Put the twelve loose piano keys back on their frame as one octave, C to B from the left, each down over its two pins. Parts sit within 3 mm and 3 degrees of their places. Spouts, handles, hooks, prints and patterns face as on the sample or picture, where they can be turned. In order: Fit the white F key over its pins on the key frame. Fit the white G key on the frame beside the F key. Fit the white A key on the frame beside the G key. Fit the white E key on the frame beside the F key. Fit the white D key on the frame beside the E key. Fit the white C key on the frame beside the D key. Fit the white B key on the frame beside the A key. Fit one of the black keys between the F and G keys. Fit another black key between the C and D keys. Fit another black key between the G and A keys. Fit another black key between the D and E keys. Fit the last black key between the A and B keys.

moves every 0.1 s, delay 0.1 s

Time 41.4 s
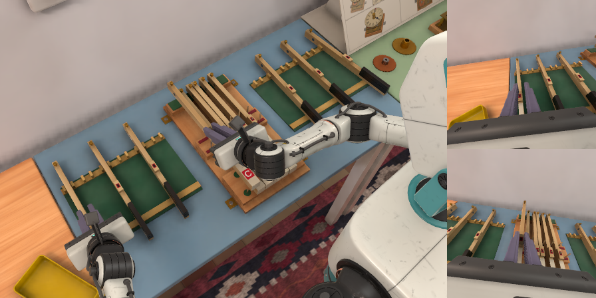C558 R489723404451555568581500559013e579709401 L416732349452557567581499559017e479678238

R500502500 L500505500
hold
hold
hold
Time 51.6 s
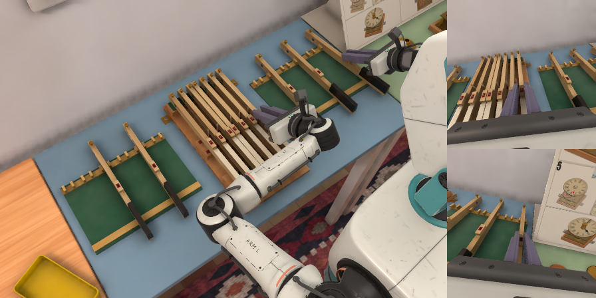C558 R594742490446557562576500565013e691678413 L522735429452557566581500559017e497706336

R499476499 L500482500
R497469498 L499481499
R492466494 L496485497
R485467489 L490490494
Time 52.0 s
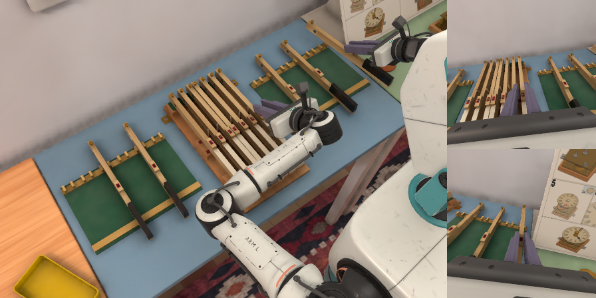C558 R593731490447557562576500565013e692674412 L522727428452557566581500559017e497703337

R474474483500501500500 L480495489
R464482477 L471499484
R458491473500501500500 L462501479
R456497470 L456501475499500499500
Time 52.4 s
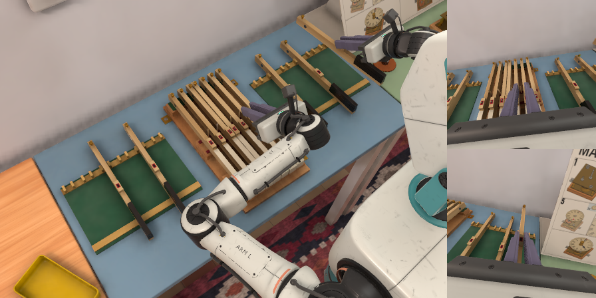C558 R582721482447557563577500564013e689679415 L514725424452557566581500559017e490702331

R455499469501501500500 L453500473
R454500469 L453500472
R454500469500501501500 L453501472
R455501469 L452500473
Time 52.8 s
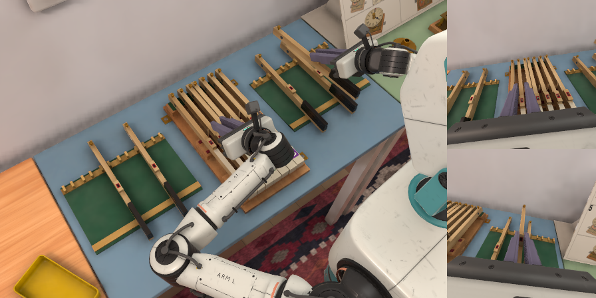C558 R560720467449557564578499563013e671695424 L491726410452558566581499559017e476700312

R455501469500501500500 L452500473
R455500469500501500500 L452500472
R454500469500501500500 L452500472
R454500469500501500500 L453500473
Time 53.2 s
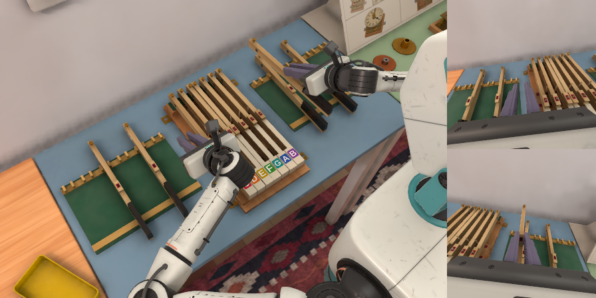C558 R540720453450557565579500562013e646707429 L470726397452558566581499559017e469696289

R455500469 L453501473
R455500468500501501500 L452500472
R455500468 L453501472
R456501470500501500500 L455502474
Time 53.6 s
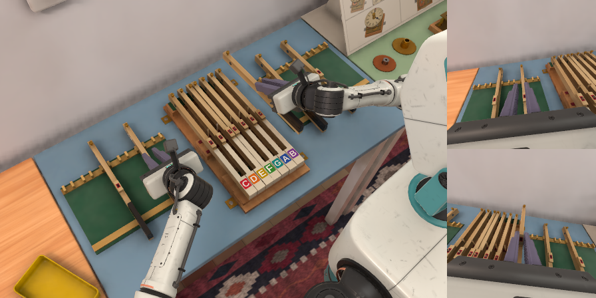C558 R520720439451557566580500560013e619710426 L449726385452558566581499559017e468691269

R460503473 L460506478
R466504476 L467511481499500500500
R476505484500500501500 L478515487
R486506490 L487515492
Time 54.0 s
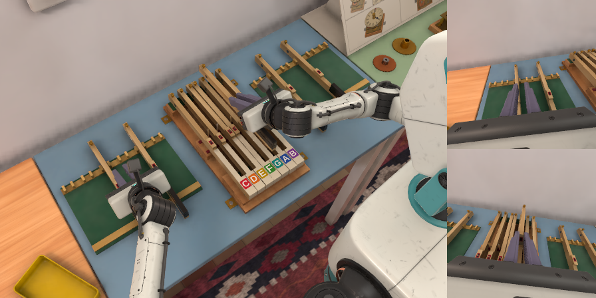C558 R504722427452557567581499559013e599709418 L433729375452558566581500559017e470686257

R494505495 L494513496
R498503498 L498509499
hold
L501501500
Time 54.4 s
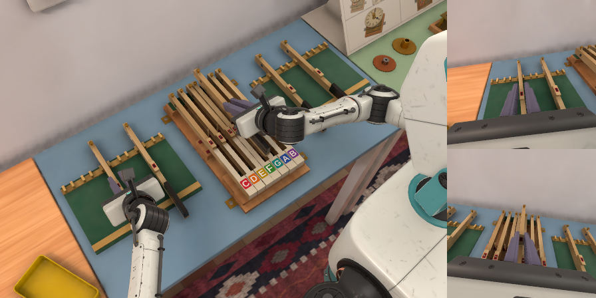C558 R501724425452557567581500559013e596710416 L430734374452558566581500559017e471687255

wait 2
L500500500500500500513
R500502500500501499500 L500501501
R500504500 L499502501
R500505500 L499503500
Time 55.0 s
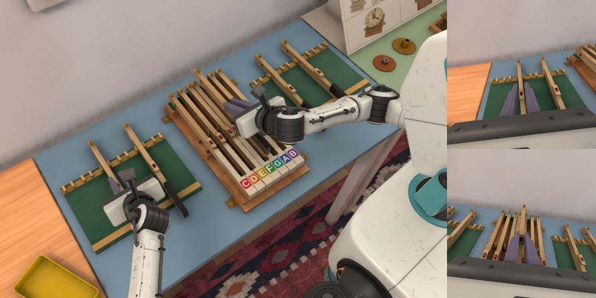C558 R501724426452557567581499558013e595710415 L430734374452558566581500559025e471687255

R500505500 L499503500
R500505500 L498504501
R500506500 L498505501
R500506500 L498505501
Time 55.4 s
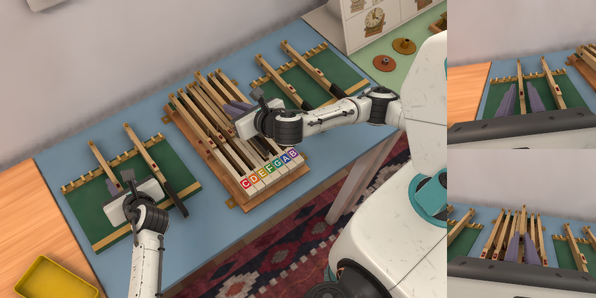C558 R501726426453557567581499558013e596711415 L430736374452558566581500559030e471688256

R501505500 L498504501
R501505500 L498504501
R500505500 L499504501
R500506500 L499504501
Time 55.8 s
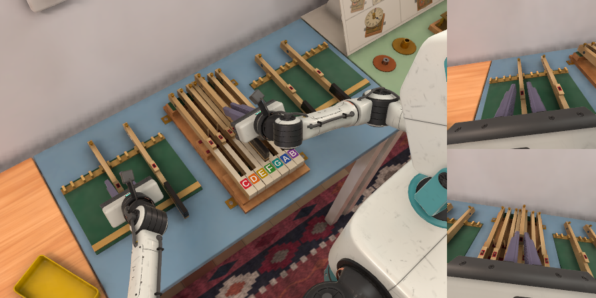C558 R501729425453557567581499558013e596712415 L429738375452559566581500559030e471689257

R500506500 L499505500
R500505500 L499505500
R500505500 L499504500
R500506500 L500504500
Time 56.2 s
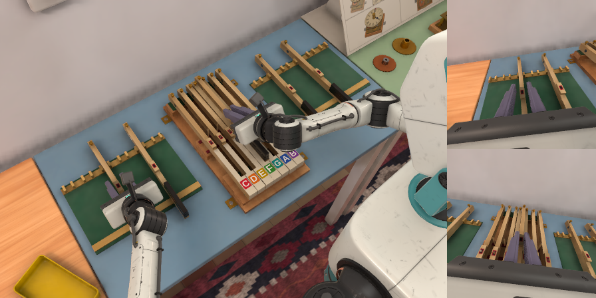C558 R501731425453557567581499558013e597713415 L428740375452559566581500559030e471689257

R500506500 L500504500
R500505500 L500503500
R500505500 L500502500
R500504500
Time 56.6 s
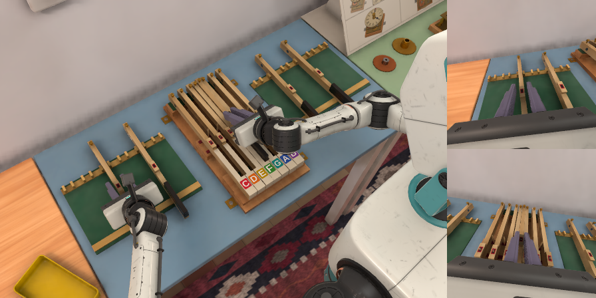C558 R501734425453557567581499558013e598714414 L428742375452559566581500559030e471690257

R500502500
R500501500 L500500500
hold
hold
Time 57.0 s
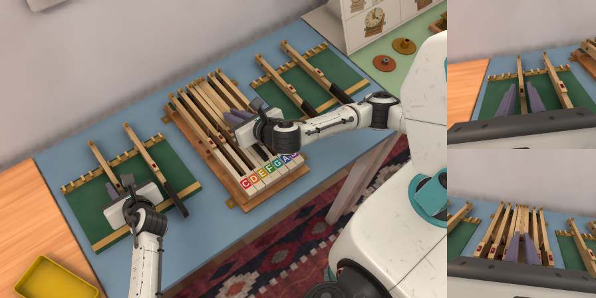C558 R501735426452557567581499558013e598714414 L428742375452559566581500559030e471690257

R500501500500500500510 L500500500500499500470
R500500500500500500504
hold
hold
